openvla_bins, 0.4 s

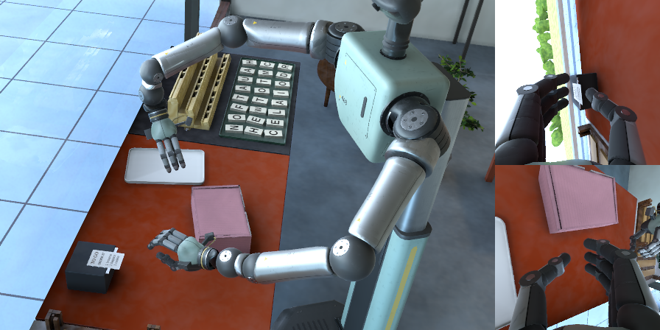R -225 -1 1920, 31 95 11, 9 8 -99, 21, tips 0 -20 145, 23 19 146, 0 19 146, -23 18 146. L -242 232 1697, -86 -8 51, 17 89 43, 26, tips 0 22 145, 23 -21 147, 0 -21 147, -23 -21 147. Base. Camera 1344, 8 -79 -60

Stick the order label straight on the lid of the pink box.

127 128 129 128 128 128 44 128 128 128 128 128 128 128 128 128 128 128 128 85 151 125 137 119 125 52 128 128 128 128 128 128 128 128 128 128 128 128 128 128 128
